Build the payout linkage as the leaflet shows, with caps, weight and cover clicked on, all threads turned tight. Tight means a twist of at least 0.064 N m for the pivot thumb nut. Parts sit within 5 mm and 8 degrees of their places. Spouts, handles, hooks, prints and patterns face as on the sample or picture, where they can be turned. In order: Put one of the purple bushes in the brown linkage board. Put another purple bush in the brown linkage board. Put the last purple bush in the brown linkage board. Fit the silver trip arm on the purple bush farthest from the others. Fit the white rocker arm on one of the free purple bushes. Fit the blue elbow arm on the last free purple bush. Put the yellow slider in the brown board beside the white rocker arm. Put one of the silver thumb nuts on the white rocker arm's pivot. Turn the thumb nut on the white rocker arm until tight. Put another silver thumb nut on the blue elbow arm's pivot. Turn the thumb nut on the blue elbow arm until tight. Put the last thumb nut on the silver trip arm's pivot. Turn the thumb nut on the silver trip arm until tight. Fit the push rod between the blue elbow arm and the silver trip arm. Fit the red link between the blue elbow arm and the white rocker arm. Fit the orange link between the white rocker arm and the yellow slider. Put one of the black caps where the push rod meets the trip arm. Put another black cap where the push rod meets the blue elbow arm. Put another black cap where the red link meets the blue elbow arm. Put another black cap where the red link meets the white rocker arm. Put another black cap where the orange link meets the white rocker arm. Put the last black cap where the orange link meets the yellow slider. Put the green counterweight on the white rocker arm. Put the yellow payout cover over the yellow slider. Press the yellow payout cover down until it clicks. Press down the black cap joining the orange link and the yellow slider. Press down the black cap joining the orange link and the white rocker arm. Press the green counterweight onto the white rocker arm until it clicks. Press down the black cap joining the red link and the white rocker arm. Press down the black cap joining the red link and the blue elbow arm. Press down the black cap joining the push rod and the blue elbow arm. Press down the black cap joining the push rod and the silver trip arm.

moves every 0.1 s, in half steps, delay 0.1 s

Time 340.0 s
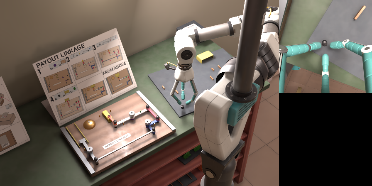C545 R533836582500600500587500549022t500483699i515509699m485509699e618744597

R494518495
R496524496
R500526497
R500526497
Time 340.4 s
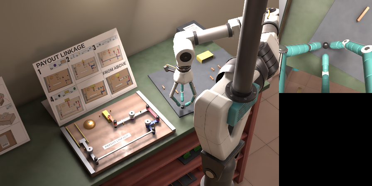C545 R532838582500600500587500549022t500483699i515509699m485509699e616745597

R500522497
R498518496
hold
R500504497
